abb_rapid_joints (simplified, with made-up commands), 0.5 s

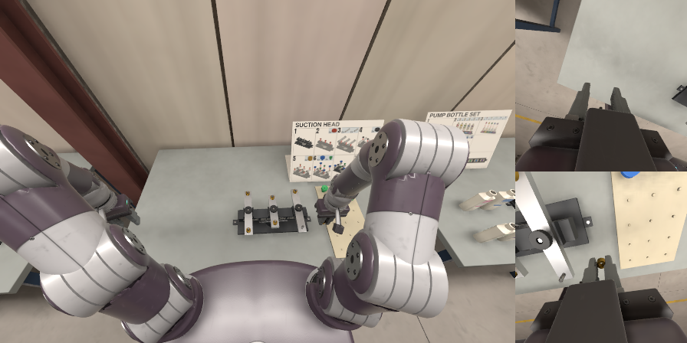R joints 17 2 39 121 -2 18 -15, 302 -266 123, 0 -1 -100, 0 -100 1, 16. L joints 43 15 11 119 0 35 -26, 297 414 189, -1 0 -100, 30 -96 0, 40. Torso joints 763. Base. Camera 17 -3 783, 63 -3 -78, -5 -100 0
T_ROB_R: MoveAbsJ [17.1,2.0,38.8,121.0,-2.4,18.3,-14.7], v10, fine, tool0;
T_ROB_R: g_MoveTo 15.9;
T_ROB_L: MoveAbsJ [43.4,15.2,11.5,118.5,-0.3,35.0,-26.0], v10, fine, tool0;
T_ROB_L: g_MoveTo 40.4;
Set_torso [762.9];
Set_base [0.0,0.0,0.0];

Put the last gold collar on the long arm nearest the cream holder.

T_ROB_R: MoveAbsJ [-0.9,-4.1,32.9,129.8,0.2,21.9,0.8], v200, fine, tool0;
T_ROB_R: g_MoveTo 9.0;
T_ROB_L: MoveAbsJ [43.4,14.3,13.3,117.4,-0.2,35.2,-26.0], v20, fine, tool0;
Set_base [-0.2,-0.1,0.0];
